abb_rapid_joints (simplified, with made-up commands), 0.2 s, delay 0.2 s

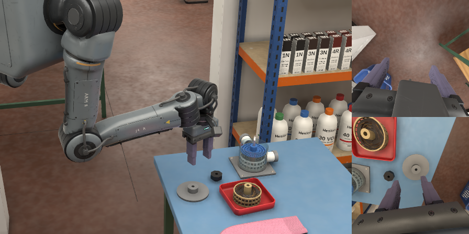R joints -7 -12 29 115 -30 -105 -76, 344 -339 122, 0 0 -100, -96 27 0, 47. L joints 15 3 5 84 8 -99 -14, 515 312 109, 0 0 -100, 0 -100 0, 94. Torso joints 618. Base. Camera -739 -1063 975, 70 53 -49, 61 -79 2
T_ROB_R: MoveAbsJ [-6.9,-12.3,28.9,115.4,-29.8,-105.0,-75.9], v10, fine, tool0;
T_ROB_R: g_MoveTo 47.3;
T_ROB_L: MoveAbsJ [14.9,2.7,5.3,84.0,8.1,-99.2,-13.7], v10, fine, tool0;
T_ROB_L: g_MoveTo 94.0;
Set_torso [618.3];
Set_base [0.0,0.0,0.0];

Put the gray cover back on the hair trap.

T_ROB_R: MoveAbsJ [-12.6,-8.5,25.6,108.7,-30.4,-94.1,-70.9], v150, fine, tool0;
T_ROB_L: MoveAbsJ [14.9,2.7,5.2,83.9,8.1,-99.1,-13.7], v10, fine, tool0;
Set_base [-0.1,0.0,0.0];
